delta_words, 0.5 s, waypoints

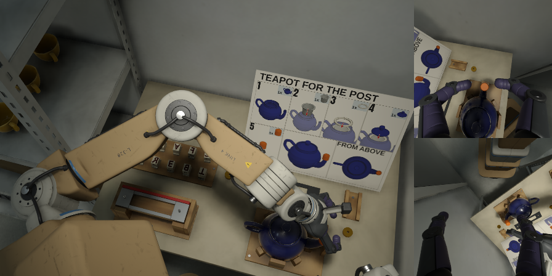R 214 829 81, 0 100 0, -56 0 83, 126, tips 0 -74 146, 0 74 147. L 264 947 282, 60 80 -1, -3 0 -100, 38, tips 0 28 130, 0 -27 130. Base. Camera 1954, -4 87 49, 100 4 0

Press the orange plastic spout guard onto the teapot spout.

done
